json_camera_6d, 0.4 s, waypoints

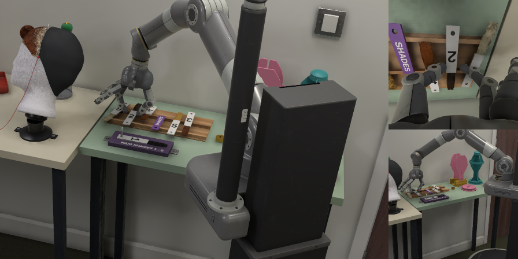R -223 -73 2167, -18 85 50, -96 -26 9, 31, tips 0 -28 175, 30 124 157, 0 26 178, -30 124 157. Base. Camera 1059, 9 -87 -49
{"arm": {"position": [-0.223, -0.073, 2.167], "rotation": [-0.212, 0.465, -0.860, -0.960, -0.264, 0.093], "gripper": 0.031, "thumb": [0.000, -0.028, 0.175], "index": [0.030, 0.124, 0.157], "middle": [0.000, 0.026, 0.178], "ring": [-0.030, 0.124, 0.157]}, "base": [0.000, 0.000, 0.000]}

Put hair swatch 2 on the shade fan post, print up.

{"arm": {"position": [-0.220, -0.067, 2.169], "rotation": [-0.212, 0.465, -0.860, -0.960, -0.265, 0.093], "gripper": 0.025, "thumb": [0.000, -0.029, 0.176], "index": [0.030, 0.124, 0.157], "middle": [0.000, 0.020, 0.178], "ring": [-0.030, 0.124, 0.157]}, "base": [0.000, 0.000, 0.000]}
